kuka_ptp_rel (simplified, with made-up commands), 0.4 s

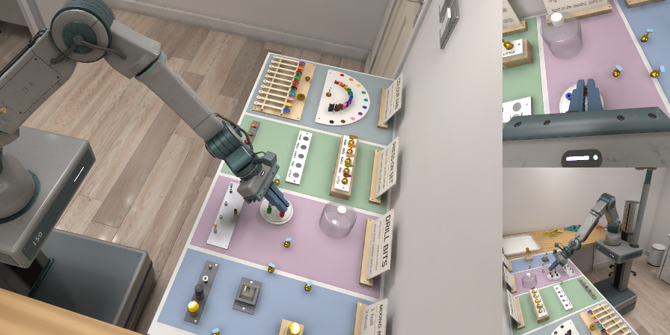R joints -35 45 -21 99 -99 12 -48, 720 145 59, 72 -16 -68, -21 -98 0, 4. Torso joints 485. Base. Camera 720 -396 877, -10 61 -79, 97 23 6

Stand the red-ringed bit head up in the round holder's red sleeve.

PTP_REL {A1 0.37, A2 0.35, A3 0.44, A4 -0.05, A5 -1.57, A6 0.27, A7 1.51}
GRIP(0.4)
